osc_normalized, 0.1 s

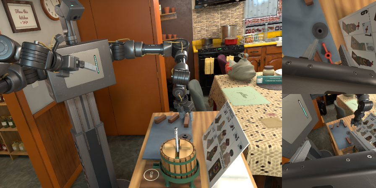R 368 -80 1398, -42 78 -46, 86 50 7, 110. L 423 452 965, -3 25 -97, 99 12 0, 58. Base. Camera 1137 -316 1546, -78 51 -35, 58 80 -14

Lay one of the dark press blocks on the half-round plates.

[0.000, 0.000, 0.000, 0.000, 0.000, 0.000, -1.00, -0.079, 0.084, -0.040, 0.052, 0.018, 0.105, -0.06, 0.000, 0.000, 0.000]
